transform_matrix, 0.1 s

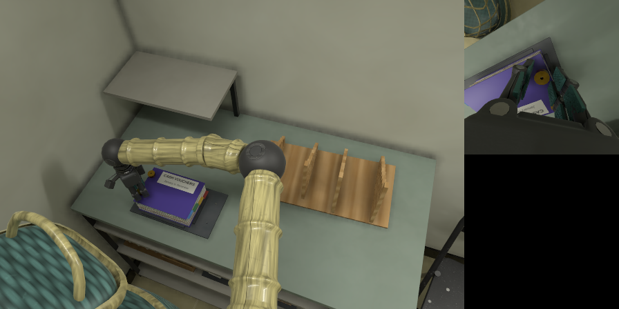R 540 389 105, 1 1 -100, 66 75 1, 38. Base. Camera 91 -293 1213, 51 31 -80, 39 -92 -11
matrix: -0.753 0.658 0.008 0.540 0.658 0.753 0.011 0.389 0.001 0.014 -1.000 0.105; gripper: 0.038
base: 0.000 0.000 0.000

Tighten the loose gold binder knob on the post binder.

matrix: -0.959 0.284 0.008 0.540 0.284 0.959 0.011 0.389 -0.004 0.013 -1.000 0.107
